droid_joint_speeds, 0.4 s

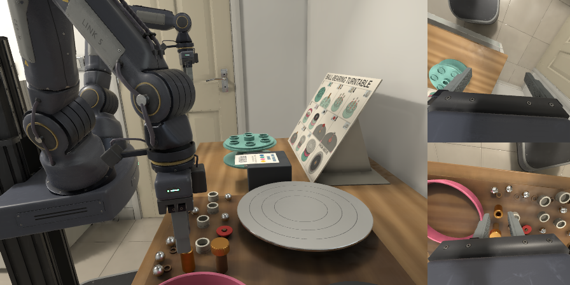R joints 25 13 -22 115 -14 40 -31, 288 -464 72, 0 0 -100, 10 99 0, 36. L joints -16 7 -12 97 -19 78 8, 403 262 267, 0 0 -100, 0 100 0, 110. Torso joints 466. Base. Camera 282 -843 329, 17 95 -28, 98 -20 -8

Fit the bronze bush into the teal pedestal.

[0.02, 0.06, 0.00, 0.00, 0.02, -0.06, -0.01, 0.67, 0.00, 0.00, 0.00, 0.00, 0.00, 0.00, 0.00, 0.00, 0.000, 0.000, 0.000, 0.000]
